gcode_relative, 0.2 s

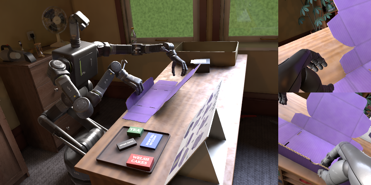R 511 -22 835, 7 26 -96, 100 -1 7, 0, tips 16 34 123, 21 46 124, 7 46 123, -12 47 121, -28 49 110. L 682 262 848, 2 -43 -90, -98 18 -10, 47, tips 15 -16 124, 21 -78 125, 4 -78 125, -12 -78 122, -27 -80 109. Base. Camera 1109 -1166 1446, -42 80 -43, 90 41 -12

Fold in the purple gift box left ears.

T1 M100 (middle) 0.3 1.9 0.3
